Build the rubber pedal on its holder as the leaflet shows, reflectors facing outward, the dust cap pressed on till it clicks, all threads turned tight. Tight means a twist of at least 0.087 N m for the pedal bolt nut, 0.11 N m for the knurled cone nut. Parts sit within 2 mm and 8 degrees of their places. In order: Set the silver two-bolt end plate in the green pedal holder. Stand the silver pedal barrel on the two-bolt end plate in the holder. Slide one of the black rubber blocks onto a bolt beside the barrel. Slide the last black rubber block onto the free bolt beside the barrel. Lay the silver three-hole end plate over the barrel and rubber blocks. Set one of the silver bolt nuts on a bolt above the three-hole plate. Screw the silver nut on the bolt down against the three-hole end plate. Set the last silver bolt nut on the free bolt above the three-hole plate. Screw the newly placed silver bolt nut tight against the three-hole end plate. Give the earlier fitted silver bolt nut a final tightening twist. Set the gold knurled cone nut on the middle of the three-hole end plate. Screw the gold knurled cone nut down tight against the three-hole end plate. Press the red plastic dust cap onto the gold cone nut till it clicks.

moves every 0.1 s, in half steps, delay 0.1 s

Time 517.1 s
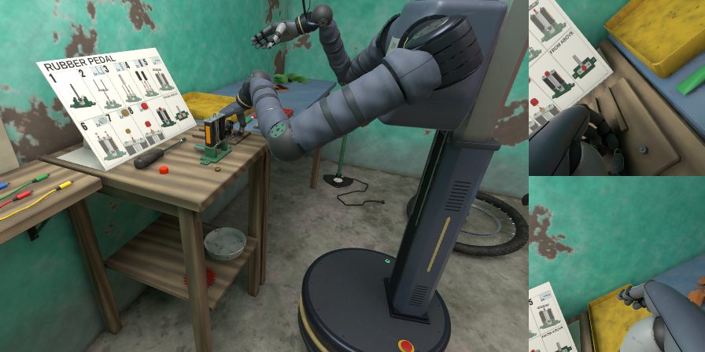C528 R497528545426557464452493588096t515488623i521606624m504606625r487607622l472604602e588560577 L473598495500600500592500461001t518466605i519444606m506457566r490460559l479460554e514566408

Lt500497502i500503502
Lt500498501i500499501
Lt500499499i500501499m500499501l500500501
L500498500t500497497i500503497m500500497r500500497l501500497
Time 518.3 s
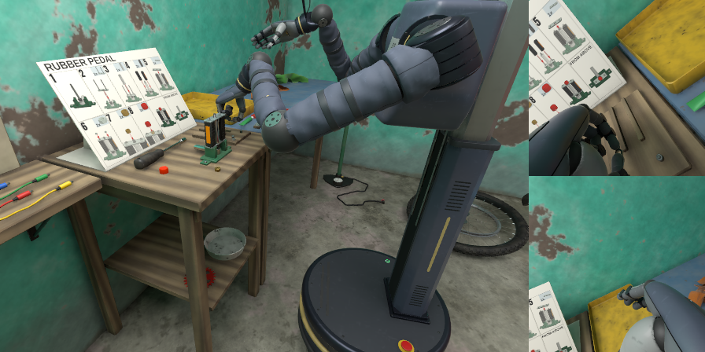C528 R497528545426557464452493588096t515488623i521606624m504606625r487607622l472604602e588560577 L473584494500600500594500465000t518465606i519444607m507457567r490460559l479461554e510560409

L481442429500450498500e468446471
L477448421498446499500m500499499r500499499l500499499e464432463
L476452417498442500500e466428461
L477458415500440500500e472430460
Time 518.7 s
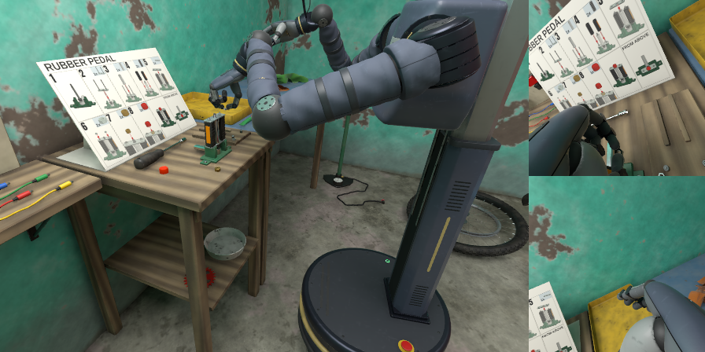C528 R497528545426557464452493588096t515488623i521606624m504606625r487607622l472604602e588560577 L469570479500600500600500499000t517465606i519444607m507456565r490459558l478460553e504550403

L477464415500442498500e477426458
L478472417498444499500e479410458
L478484419498444499500e485406454
L483502438500456498500e492432469
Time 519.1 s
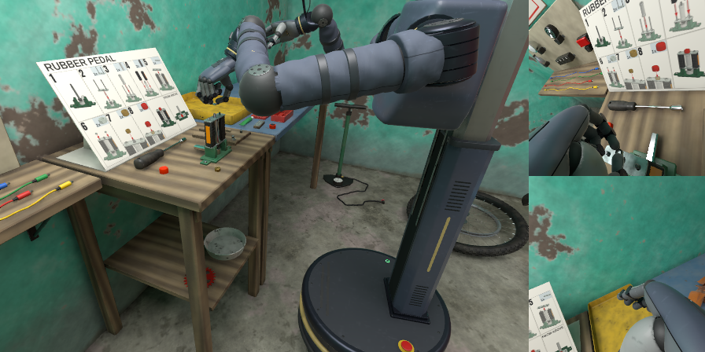C528 R497528545426557464452493588096t515488623i521606624m504606625r487607622l472604602e588560577 L464562461500600500591500542000t517465606i519444607m507455565r490458558l478459552e499533393

L491526471500478498500e498466484
L498532492e499484496
Le500496498
L500502500
